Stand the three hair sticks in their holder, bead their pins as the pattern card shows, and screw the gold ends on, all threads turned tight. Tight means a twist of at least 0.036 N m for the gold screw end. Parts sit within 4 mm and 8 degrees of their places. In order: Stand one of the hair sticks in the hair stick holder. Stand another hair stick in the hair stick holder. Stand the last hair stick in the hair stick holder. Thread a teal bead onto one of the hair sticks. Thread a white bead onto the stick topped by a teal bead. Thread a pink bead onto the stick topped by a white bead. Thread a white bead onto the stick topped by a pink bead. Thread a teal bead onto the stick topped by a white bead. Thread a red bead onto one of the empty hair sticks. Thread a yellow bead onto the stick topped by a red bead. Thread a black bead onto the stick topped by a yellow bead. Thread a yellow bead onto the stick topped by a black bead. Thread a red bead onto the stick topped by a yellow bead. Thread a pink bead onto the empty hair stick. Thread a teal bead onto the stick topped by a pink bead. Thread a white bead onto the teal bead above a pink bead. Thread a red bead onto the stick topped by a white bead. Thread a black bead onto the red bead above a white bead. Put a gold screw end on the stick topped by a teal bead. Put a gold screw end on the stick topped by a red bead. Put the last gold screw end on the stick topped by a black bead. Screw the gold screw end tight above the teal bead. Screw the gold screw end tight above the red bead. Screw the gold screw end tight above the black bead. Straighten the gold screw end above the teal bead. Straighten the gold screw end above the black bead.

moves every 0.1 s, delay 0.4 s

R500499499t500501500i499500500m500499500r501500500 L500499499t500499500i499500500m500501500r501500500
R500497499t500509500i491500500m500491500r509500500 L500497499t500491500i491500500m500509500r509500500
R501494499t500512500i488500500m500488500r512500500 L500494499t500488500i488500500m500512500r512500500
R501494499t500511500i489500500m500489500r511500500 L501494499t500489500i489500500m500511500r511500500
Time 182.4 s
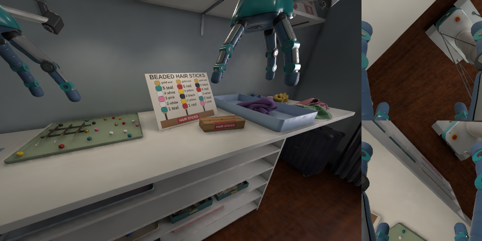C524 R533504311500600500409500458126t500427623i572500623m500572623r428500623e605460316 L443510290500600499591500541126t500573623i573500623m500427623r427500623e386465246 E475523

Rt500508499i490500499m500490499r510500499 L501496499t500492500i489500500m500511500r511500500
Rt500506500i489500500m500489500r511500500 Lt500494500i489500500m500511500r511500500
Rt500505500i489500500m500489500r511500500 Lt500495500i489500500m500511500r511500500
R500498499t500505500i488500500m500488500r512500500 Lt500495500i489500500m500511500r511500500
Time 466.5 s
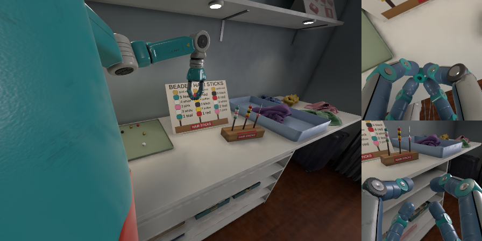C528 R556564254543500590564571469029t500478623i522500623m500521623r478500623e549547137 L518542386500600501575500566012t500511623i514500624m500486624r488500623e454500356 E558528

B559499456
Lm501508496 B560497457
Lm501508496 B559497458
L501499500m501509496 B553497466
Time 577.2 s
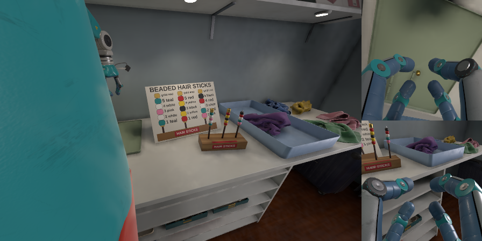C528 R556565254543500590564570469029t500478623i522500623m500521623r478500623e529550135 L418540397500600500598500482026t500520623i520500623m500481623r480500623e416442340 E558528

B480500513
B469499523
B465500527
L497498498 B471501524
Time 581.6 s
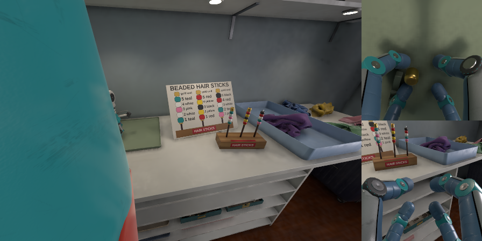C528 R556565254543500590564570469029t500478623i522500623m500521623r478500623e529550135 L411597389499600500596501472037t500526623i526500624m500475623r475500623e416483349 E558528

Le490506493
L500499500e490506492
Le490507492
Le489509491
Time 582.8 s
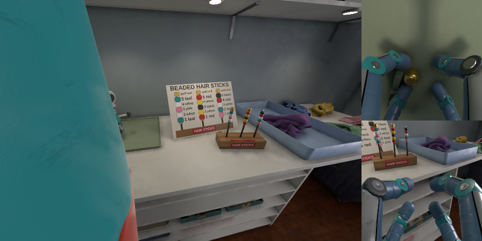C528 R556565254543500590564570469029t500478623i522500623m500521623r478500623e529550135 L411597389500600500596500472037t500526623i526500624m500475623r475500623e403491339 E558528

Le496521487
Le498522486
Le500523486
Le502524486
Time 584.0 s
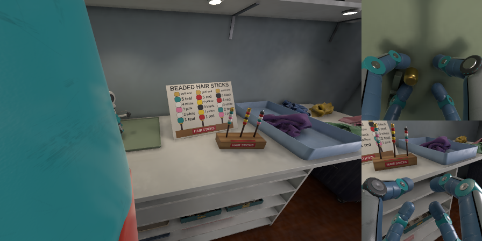C528 R556565254543500590564570469029t500478623i522500623m500521623r478500623e529550135 L411597389500600501596500472037t500526623i526500624m500475623r475500623e399512325 E558528

L499499502t500495500i494500500m500505500r505500500
Lt500495500i494500499m500505500r505500500
L500499500499500500500t500495500i493500499m500505500r505500500
L500499500t500495500i499500499m500500499r505500500
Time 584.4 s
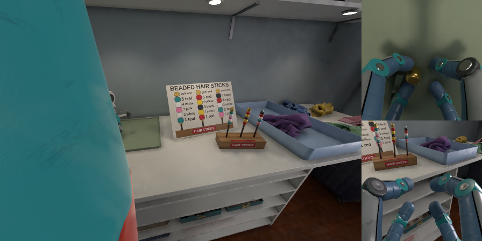C528 R556565254543500590564570469029t500478623i522500623m500521623r478500623e529550135 L410597390500600501596501472028t500521623i521500624m500479623r479500623e400512326 E558528

Lt500495500r505500500
Lt500495500m500498500r506500500
Lt500494499r506500499
Lt500500499r506500499
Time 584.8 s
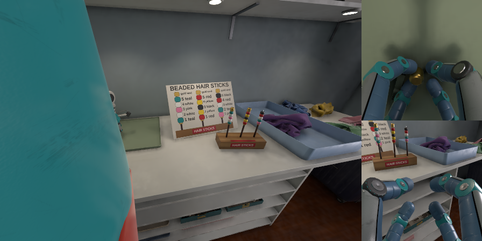C528 R556565254543500590564570469029t500478623i522500623m500521623r478500623e529550135 L410597390500600500596500472018t500515623i516500624m500483624r484500623e400512326 E558528

Lt500498499i498500499m500503499r503500498
Lt500495497i492500497m500508496r507500496
Lt500491496i488500494m500512494r511500493
L500496500t500494497i490500496m500509496r509500495
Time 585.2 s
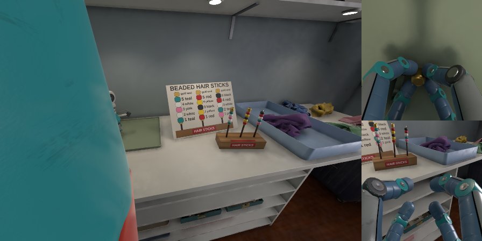C528 R556565254543500590564570469029t500478623i522500623m500521623r478500623e529550135 L410597390500600500596500472014t500509624i516500623m500482623r489500624e401512327 E558528

L500482500500499500500
L500465500500498500500
L501453499500495500500
L503448499500493500500m500509496e482473495
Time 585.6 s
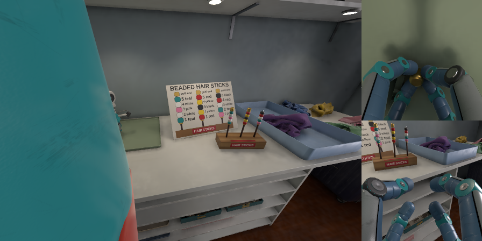C528 R556565254543500590564570469029t500478623i522500623m500521623r478500623e529550135 L410597390500600500596500472010t500507622i515500623m500484622r492500622e401512326 E558528

L513450498500491500500
L526456496500490500500t500494497i489500494m500511495r509500495
L540468494500490500500i488500493m500512494r510500494
L548480493500491500500i489499494m500511495r509499495
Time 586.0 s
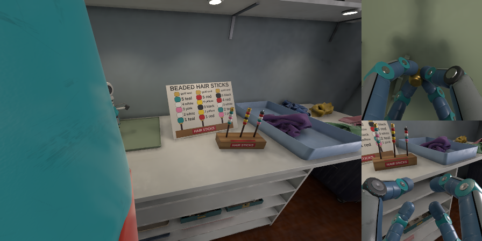C528 R556565254543500590564570469029t500478623i522500623m500521623r478500623e529550135 L410585390499600500597501476010t500507622i515500623m500484623r492500622e395504326 E558528

L552486493499492499500t500496498i492499496m500509496r507499497
L553487493499491499500r507499497e515504515
L553486493500491500500i491499496e518505517
L553486493500492500500i491499496r507499496
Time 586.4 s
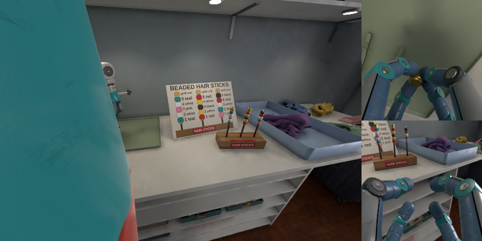C528 R556564254543500590564570469029t500478623i522500623m500521623r478500623e529550135 L421566389499600501599501490010t500507622i514500622m500484622r492500622e391494326 E558528

L553487493500492500500
L553487493500491499500
L553486493500491499500
L552486493500491500500e532509520
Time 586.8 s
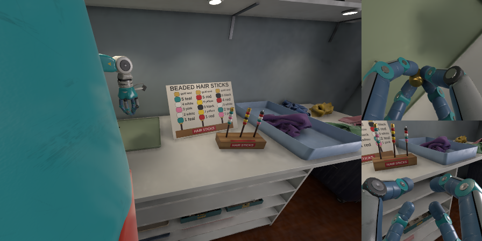C528 R556565254543500590564570469029t500478623i522500623m500521623r478500623e529550135 L443561386499600500600501502010t500507622i515500622m500484622r492500622e397495332 E558528

L553486493500491500500e536512519
L552487493500491499500e538512517
L552487493500492499500i491499496r507499496e541511516
L552487492500492499500i491499496r507499496e544512514
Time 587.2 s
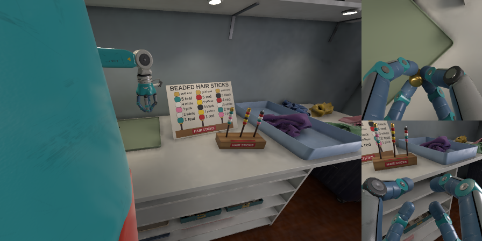C528 R556565254543500590564570469029t500478623i522500623m500521623r478500623e529550135 L466556383500600500599500515010t500507622i515500622m500484622r492500622e408497341 E558528

L553486492500491499500i491499496r507499496e545505514
L553486493500491500500i491499496r506499497e546497514
L553486493500492500500t500495497i491498496r506498497e547489514
L551487493500492499500i491498496r506498497e546491510
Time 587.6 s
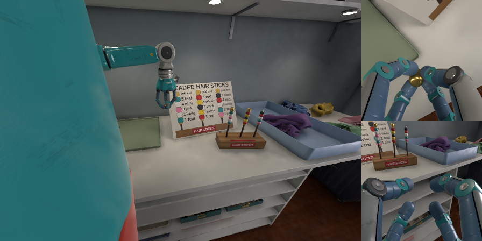C528 R556565254543500590564570469029t500478623i522500623m500521623r478500623e529550135 L489551380499600500596500527010t500507622i515500622m500484622r492500622e424501348 E558528

L548487493500492499500i491498496r507498497e544491507
L541489494500493499500i491498496r507498497e538494503
L525492496i491498496r507498496
L508496498500499500500i491498496r507498496
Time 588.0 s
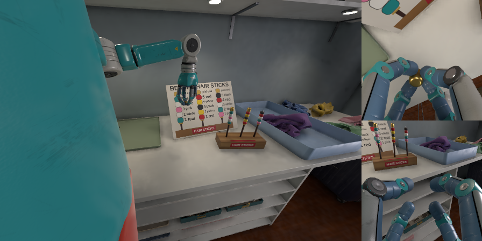C528 R556565254543500590564570469029t500478623i522500623m500521623r478500623e529550135 L512545376499600500592501539010t500507622i515500622m500484622r492500622e444501354 E558528

Li491498496r507498496
Li491498496r506498497
Li491498496r506498497
Li491498496r506498497
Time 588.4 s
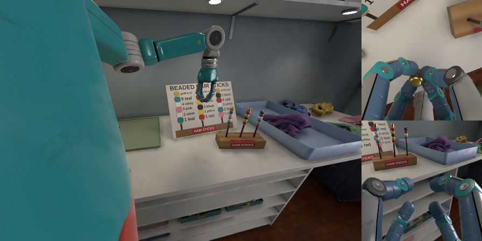C528 R556565254543500590564571469029t500478623i522500623m500521623r478500623e529550135 L529541374500600500588500548010t500507622i515500622m500484622r492500623e460498356 E558528

L499499500i491498496r506498497
L498499501i491498496r506498497
Li491498496r507498497
Lt500496498i491498496r507498497
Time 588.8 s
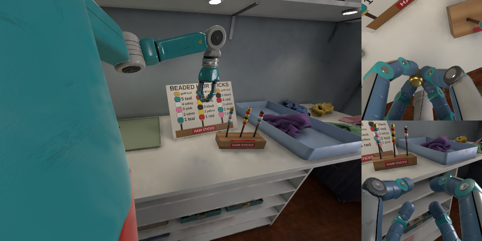C528 R556565254543500590564570469029t500478623i522500623m500521623r478500623e529550135 L529541374499600500588501548010t500507622i515500622m500484622r492500622e460498356 E558528

L500499499i491498496r507498496
Li491498496r507498496
Li491498496r507498496 B504500496
Li491498496r506498496 B515500483
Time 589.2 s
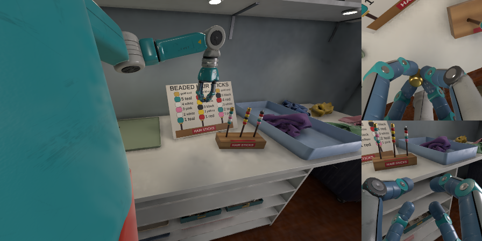C528 R556565254543500590564570469029t500478623i522500623m500521623r478500623e529550135 L529541374500600500588500548010t500507622i515500622m500484622r492500623e460498356 E558528

Li491498496r506498496 B530499465
L505501501i491498496r506498497 B542499452
L505501501i491498496r506498497 B548500445
R500499500 Li491498496r507498497 B548500441
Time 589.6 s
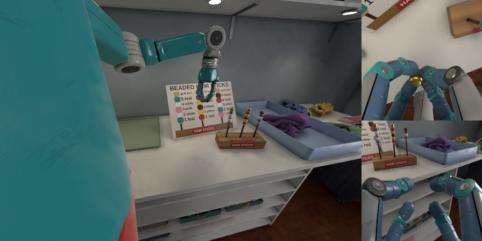C528 R556565254543500590564570469029t500478623i522500623m500521623r478500623e529550135 L529541374500600500588500548010t500507622i515500622m500484622r492500623e460498356 E558528

Li491498496r507498497 B541498450
Li491498496r507498497 B530497468
L498498499i491498496r507498496 B515496492
R495497499 L493497499i491498496r507498496
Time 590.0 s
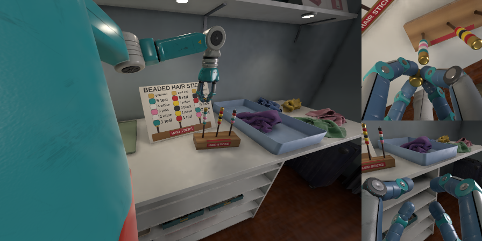C528 R556565254543500590564570469029t500478623i522500623m500521623r478500623e529550135 L529541374500600500588500548010t500507622i515500622m500484622r492500622e460498356 E558528

Li491498496m500510496r507498496
Li491498496r506498497
Li491498496r506497497
Li491497496r506497497
